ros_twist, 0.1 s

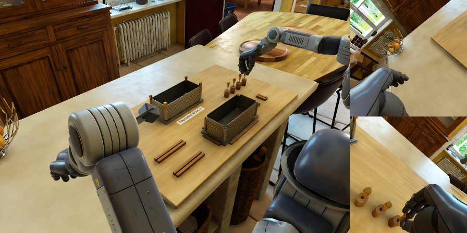R 585 -552 96, 0 -1 -100, 100 -5 0, 8, tips 15 35 125, 21 60 126, 4 57 126, -13 57 121, -28 57 109. L 419 402 269, 0 0 -100, -100 0 0, 96, tips 15 12 123, 21 -106 124, 4 -106 125, -13 -107 122, -28 -104 102. Base. Camera 81 538 677, 54 -60 -60, -75 -66 -1

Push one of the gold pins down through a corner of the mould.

right_twist: {linear: {x: 0.000, y: 0.000, z: 0.000}, angular: {x: 0.00, y: 0.00, z: 0.00}}
right_gripper: {position: 0.000}
right_thumb: {thumb_x: 0.000, thumb_y: 0.027, thumb_z: -0.009}
right_index: {index_x: 0.000, index_y: 0.000, index_z: 0.000}
right_middle: {middle_x: 0.000, middle_y: 0.000, middle_z: 0.000}
right_ring: {ring_x: 0.000, ring_y: 0.000, ring_z: 0.000}
right_little: {little_x: 0.000, little_y: 0.000, little_z: 0.000}
left_twist: {linear: {x: 0.000, y: 0.000, z: 0.000}, angular: {x: 0.00, y: 0.00, z: 0.00}}
left_gripper: {position: 0.096}
left_thumb: {thumb_x: 0.000, thumb_y: 0.000, thumb_z: 0.000}
left_index: {index_x: 0.000, index_y: 0.000, index_z: 0.000}
left_middle: {middle_x: 0.000, middle_y: 0.000, middle_z: 0.000}
left_ring: {ring_x: 0.000, ring_y: 0.000, ring_z: 0.000}
left_little: {little_x: 0.000, little_y: 0.000, little_z: 0.000}
cmd_vel: {linear: {x: 0.000, y: 0.000}, angular: {z: 0.00}}
